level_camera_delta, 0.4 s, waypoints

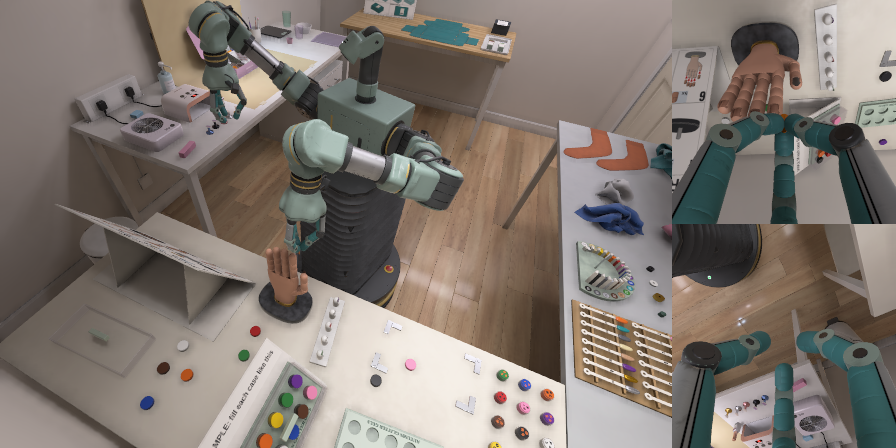R -293 522 909, 1 100 0, -99 1 -15, 28, tips 0 -22 147, 19 11 147, -19 11 146. L -50 573 466, -10 98 -17, 99 10 2, 2, tips 0 9 146, 8 -4 146, -7 -4 147. Base. Camera 844, 4 73 68, 100 -6 0

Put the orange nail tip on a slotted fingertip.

R501500500500499501499i500500500m500500500 L488499504499491500498t500500500i498501500m501500499 B500500500
